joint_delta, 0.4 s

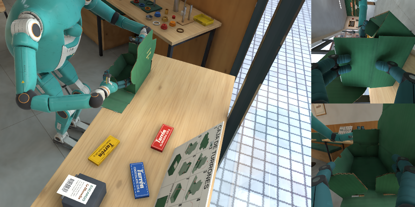R joints 41 53 -20 97 136 -58 4, 476 -108 85, 5 100 -7, 100 -5 3, 126, tips 0 -72 145, 12 71 146, -12 73 146. L joints 37 48 -11 100 130 -59 -79, 483 118 102, 12 -99 -4, 0 4 -100, 47, tips 0 33 130, 12 -31 131, -12 -31 131. Torso joints 395. Base. Camera 932 -1085 959, -17 69 -70, 94 33 10

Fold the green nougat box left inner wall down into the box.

R497492497486497492488500t500500500i500499500m500500499 L502500499498499500501499t500500499i500500500m500500500 B500500500
